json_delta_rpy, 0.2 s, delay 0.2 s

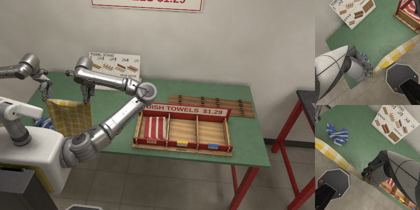R 452 -115 404, -53 0 -85, 84 11 -53, 0, tips 17 41 134, 27 51 135, 7 51 135, -11 46 60. L 450 117 402, -53 1 -85, -84 9 53, 0, tips 16 -37 135, 25 -52 135, 7 -51 135, -11 -46 60. Base. Camera -513 -607 1363, 71 7 -70, 11 -99 1

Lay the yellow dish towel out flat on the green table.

{"right": {"position": {"x": -0.2, "y": -1.4, "z": -0.1}, "grip": 0.01}, "left": {"position": {"x": -0.2, "y": -1.4, "z": 0.2}}, "base": {"forward": -21.5, "left": -36.2, "turn_left": 0.0}}
